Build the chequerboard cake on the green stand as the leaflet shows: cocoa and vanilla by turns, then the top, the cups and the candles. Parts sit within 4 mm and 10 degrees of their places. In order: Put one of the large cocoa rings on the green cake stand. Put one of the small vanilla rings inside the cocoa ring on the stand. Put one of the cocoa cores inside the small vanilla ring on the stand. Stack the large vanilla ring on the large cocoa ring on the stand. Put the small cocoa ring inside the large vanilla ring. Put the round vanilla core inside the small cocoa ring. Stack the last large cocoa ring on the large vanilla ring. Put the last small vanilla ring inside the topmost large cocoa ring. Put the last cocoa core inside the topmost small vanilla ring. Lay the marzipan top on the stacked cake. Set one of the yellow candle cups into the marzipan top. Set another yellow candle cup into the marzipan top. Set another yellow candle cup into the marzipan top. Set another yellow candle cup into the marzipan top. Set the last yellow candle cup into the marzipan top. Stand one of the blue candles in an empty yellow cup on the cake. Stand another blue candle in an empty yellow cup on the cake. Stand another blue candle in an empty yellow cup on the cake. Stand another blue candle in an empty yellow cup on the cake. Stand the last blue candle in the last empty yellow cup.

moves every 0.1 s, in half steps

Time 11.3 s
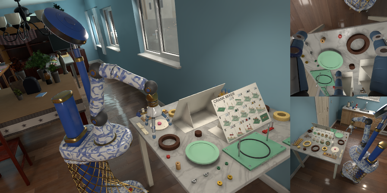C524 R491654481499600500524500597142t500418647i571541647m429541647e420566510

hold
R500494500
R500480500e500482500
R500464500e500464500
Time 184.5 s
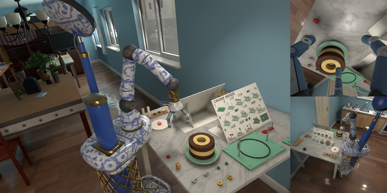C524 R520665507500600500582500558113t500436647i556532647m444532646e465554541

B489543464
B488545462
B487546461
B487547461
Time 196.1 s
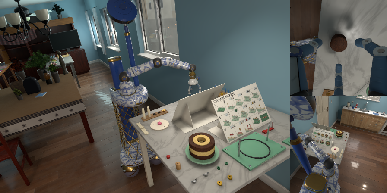C524 R586702681500600500519500402081t500452647i542524647m458524646e508614683

R504544502t500512500i490494500m510494500
R500546500t500512500i490494500m510494500
R500532500t500512500i489494500m510494500
R500514500t500513500i489494500m510494500
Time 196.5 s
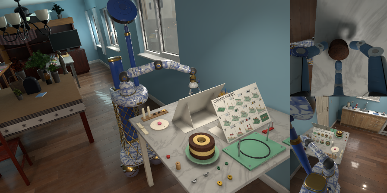C524 R586710681500600500520500402053t500467647i530517647m469517646e509620683

Rt500508500i490494500m510494500
Rt500506500i495497500m504498500
Rt500503498i496498498m503499499
Rt500507497i492495496m507496497
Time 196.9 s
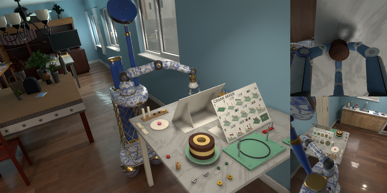C524 R586710681500600500520500402045t500471647i526516647m472516647e509620683

R500498500t500510496i488493494m511494495
R498482498m512493496
R494462496i489493496m511494496
R477444489
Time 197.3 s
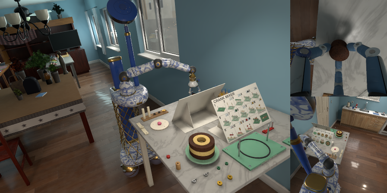C524 R585705680500600500520500402042t500472646i525515646m474515646e509616683

R461434480
R440434469
R424442462
R412452457
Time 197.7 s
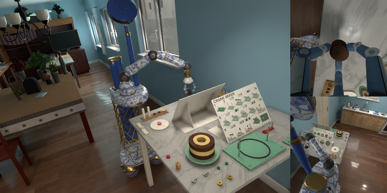C524 R571692673501600500520500402041t500473646i524514646m474515646e500595681

R407460453
R407468453
R405472453
R403476451
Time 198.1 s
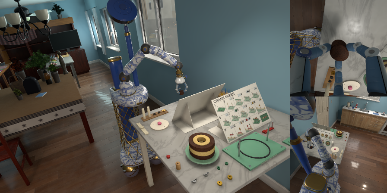C524 R551685662501600500519500402041t500473646i524514646m474515646e487577676

R405480451
R405482453
R403482453
R401482451
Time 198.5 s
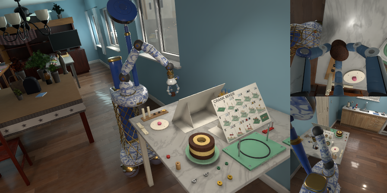C524 R530681652501600500520500402041t500473646i524514646m475515646e473566672

R403484451
R403488451
R403488451
R403488453i491495497m509493496
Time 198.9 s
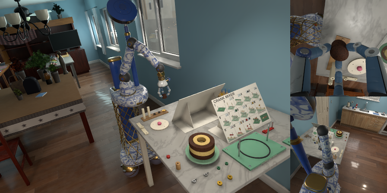C524 R509678641501600500520500402040t500473646i524514646m475515646e460559669

R401490453
R401492453
R401494451498502502500
R401494451
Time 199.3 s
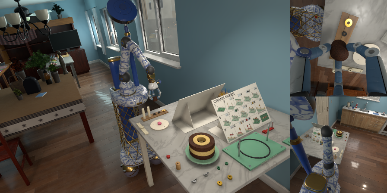C524 R488677631501600500519500402040t500473646i524514646m474514646e448555668

R401494453
R401496453
R401496453
R399496453
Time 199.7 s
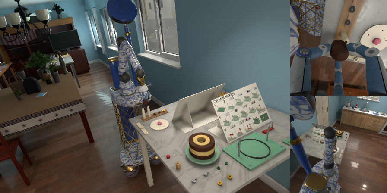C524 R467676621501600500519500402040t500473646i524514646m474514646e439553668

R399496455
R397496455
R397496455
R398496457
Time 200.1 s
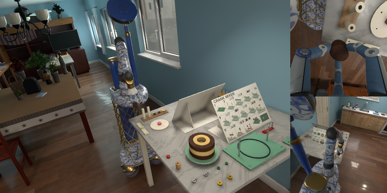C524 R445675611501600500519500402040t500473646i524514646m474514646e434553666

R398498459
R396498460
R396498460
R396498462
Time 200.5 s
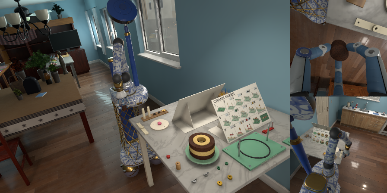C524 R423675602501600501519500402040t500473646i524514646m474514646e432554660

R396498464e496512456
R396498465e493514452
R394498466
R392498468
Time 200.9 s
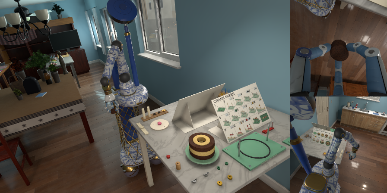C524 R401674595501600501519501402040t500473646i524514646m474514646e430557650

R394500468
R396500467
R396498469
R400498471
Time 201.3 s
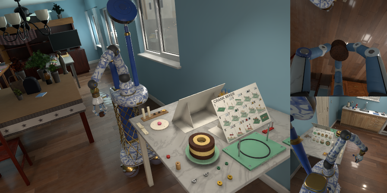C524 R379674587501600501519501402040t500473646i524514646m474514646e422563638

R413498475498498502500
R433500480
R451500487
R476498493
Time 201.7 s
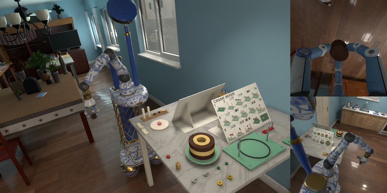C524 R365674583501600501519500402040t500473646i524514646m474514646e415569632

Ri492494497m510495496
hold
R500500500
hold
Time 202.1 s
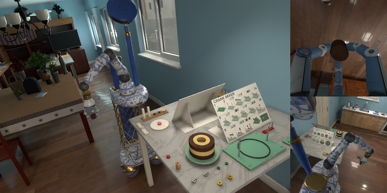C524 R365674583500600500519500402040t500473646i525514646m475514645e414569631

Rm508494497 B500498503
B500494509
R500500498 B500489516
B501485522
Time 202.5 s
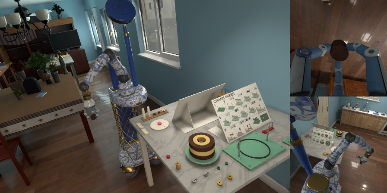C524 R366674580500600500523500403040t500473646i524514646m475514646e414569630

B501480529
B501476535
B501472540
B502468546
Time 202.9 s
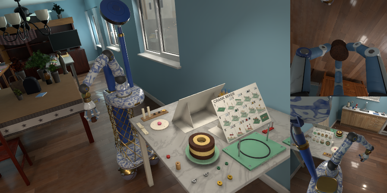C524 R370674569500600500534500406040t500473646i524514646m475514646e411569625

B503464552
B503461558
B503458562
B503455566
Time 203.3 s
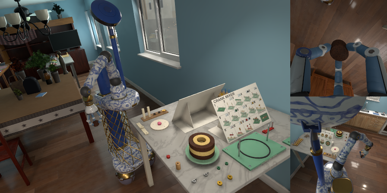C524 R378674553500600500550500413040t500473646i524514646m475514646e409569615

B504452569
B504449573
B505448576
B505447578
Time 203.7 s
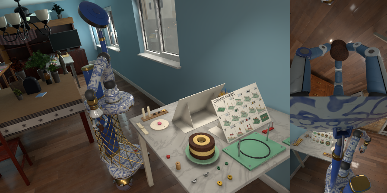C524 R392674534500600500568500427040t500473646i524514646m475514646e409569603

B505445580
B505443582
B505443583
B505444582
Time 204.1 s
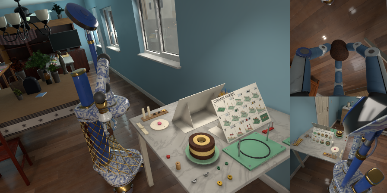C524 R413674519500600500584500446040t500473646i524514646m475514646e412569589

Ri491496497m508493497 B505443583
B505444581
B505445580
B505446578
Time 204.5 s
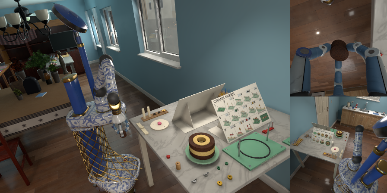C524 R436674508500600500595500468040t500473646i524514646m474514646e418569577

B505449575
B505450574
B504452569
B503454566
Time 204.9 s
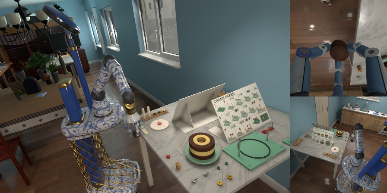C524 R458674504500600500599500489041t500473646i524514646m474514646e426569567

B503458561
B503461557
Ri492494497m510494496 B502465551
B502469546
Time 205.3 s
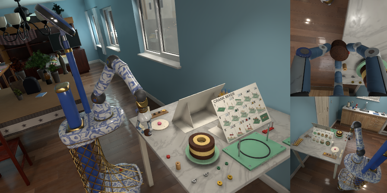C524 R476674505500600500600500506041t500473646i524514646m474514646e434569561

B502472540
B501476534
B501481529
B501485522
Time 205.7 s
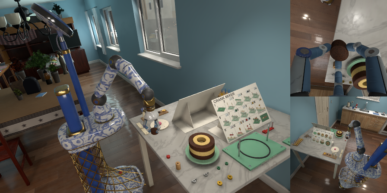C524 R486674507500600500599500516040t500473646i524514646m474514646e439569558

B500489515
B500494509
hold
hold
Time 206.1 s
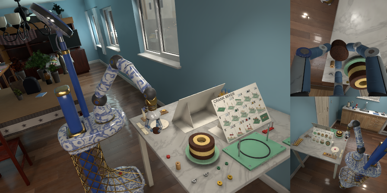C524 R488674507500600500598500518040t500473646i524514646m474514646e440569557

hold
hold
B500498502
B502490509
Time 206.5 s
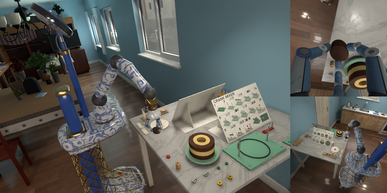C524 R488674507500600500598500519040t500473646i524514646m474514646e440569557

B505479520
B508467531
B510458540
B511453545
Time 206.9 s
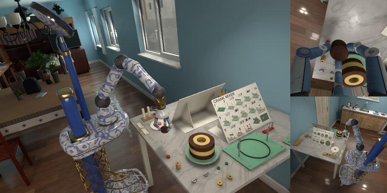C524 R504674507500600500596500529040t500473646i524514646m474514646e449569552

B512450548
B512451547
B511455543
B509463535
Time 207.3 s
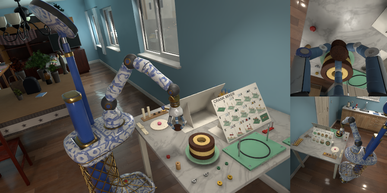C524 R524674508500600500591500541040t500473646i524514646m474514646e464569546

B506473526
B503486513
hold
hold
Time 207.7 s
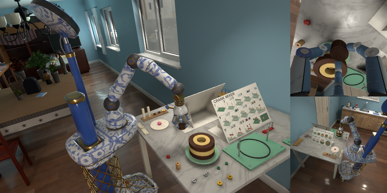C524 R529674509500600500590500544040t500473646i524514646m474514646e470569544

hold
hold
hold
R502498498
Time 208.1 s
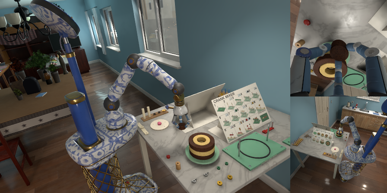C524 R529674509500600500590500544040t500473646i524514646m474514646e470569544

R511498485
R524496471
R539494452
R553494439
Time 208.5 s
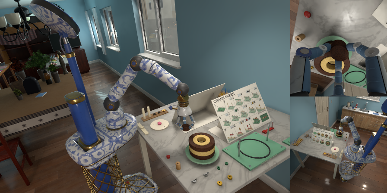C524 R536673501499600500590500544040t500473646i524514646m474514646e474572541

R560496431
R562498427
R556502431
R549508441
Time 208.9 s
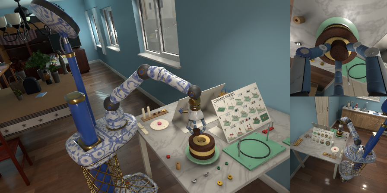C524 R549673487499600501590501544040t500473646i524514646m474514646e484585531

R534518462
R517526481
R506518494
R502506498t499509497i493495498
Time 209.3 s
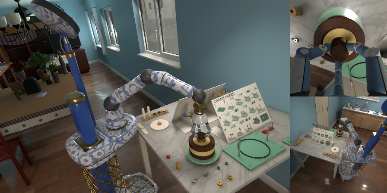C524 R553677483499600500590500544040t500473646i524514646m474514646e488592526

R500500500498500498500
hold
hold
R502504502
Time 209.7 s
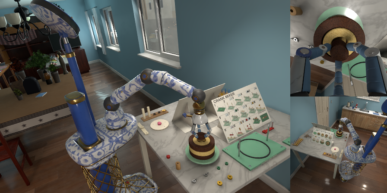C524 R553677483500600500590500544041t500473646i525514647m475514646e488591526

R502510502
R502516502
R500522500
R500524500
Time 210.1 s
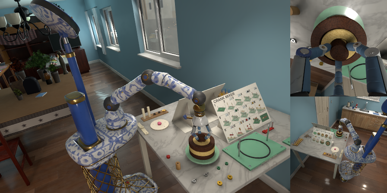C524 R553681483500600500590500544041t500473646i525514647m475514646e489593526

R500520500
R500514500
R500508500
R500504500
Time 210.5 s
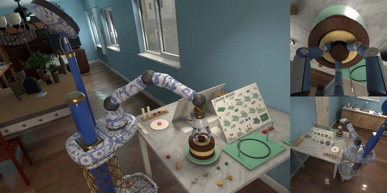C524 R553684483500600500590500544041t500473646i525514647m475514646e490594526

hold
Rt500508497i491495497
hold
Rt500506498i493497498m507495498
Rt500502499i498499499m502498499
R500500500t500499500i501500500m499500500
Rt500498500i502500500m499501500
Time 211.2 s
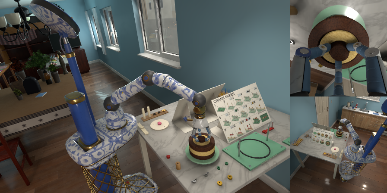C524 R553684483500600500590500544043t500472646i525514646m473515646e490594526

Rt500498500i502501500m499501500
Rt500498500i503501500m499501500
Rt500494500i506503500m496503500
Rt500486500i513507500m490506500
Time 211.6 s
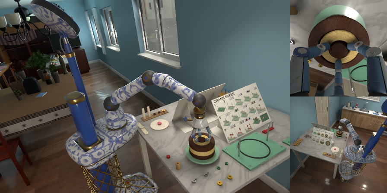C524 R553684483500600500590500544051t500467646i528516646m470517646e490594526

Rt500487500i514508500
Rt500493500i512508500m495503500
Ri508505500
hold
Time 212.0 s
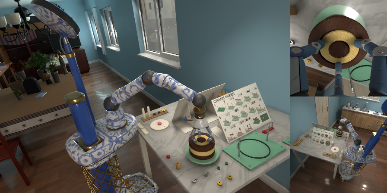C524 R553684483500600500590500544072t500457646i541523646m463521646e490594526

hold
R500498500i500501500
Ri499500500
Ri497498500
R500496500i495497500
R498480502
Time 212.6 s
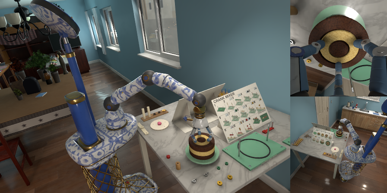C524 R553683483500600500590500544070t500457646i539522646m464521646e490594526

R494466508
R480466529
R465472552e474448545
R452482573
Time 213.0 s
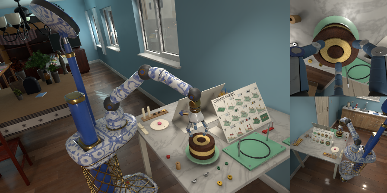C524 R548676491501600499590500544069t500457646i537522646m464521646e485586532

R444490585
R439496591
R437500593
R439506593
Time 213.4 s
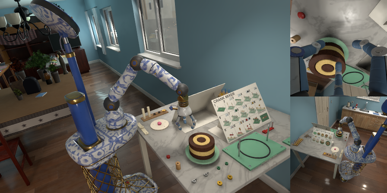C524 R534676511501600499590499544069t500457646i537521646m464521646e474572543

R441510591
R443516589
R443522589502500502500
R445524589
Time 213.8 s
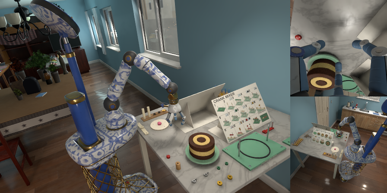C524 R521680530501600500590499544069t500457646i537521646m464521646e464565551

R447524591e468486538
R447524591
R447526593
R449526593
